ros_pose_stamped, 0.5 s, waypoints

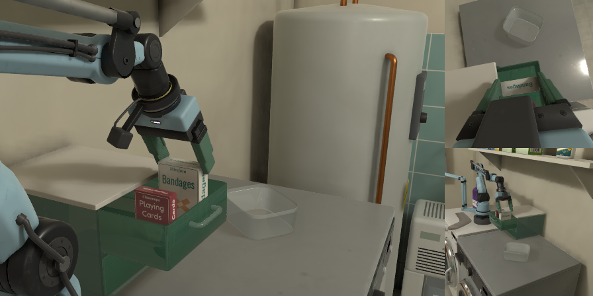R 231 255 207, 37 36 -86, 70 -72 0, 77. Camera 49 -464 451, 31 90 -29, 95 -32 1
pose: {position: {x: 0.2307, y: 0.2549, z: 0.2074}, orientation: {x: -0.893, y: -0.363, z: -0.247, w: 0.100}}
gripper: {position: 0.0773}

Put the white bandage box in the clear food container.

pose: {position: {x: 0.2434, y: 0.2636, z: 0.2873}, orientation: {x: -0.893, y: -0.363, z: -0.247, w: 0.100}}
gripper: {position: 0.0707}
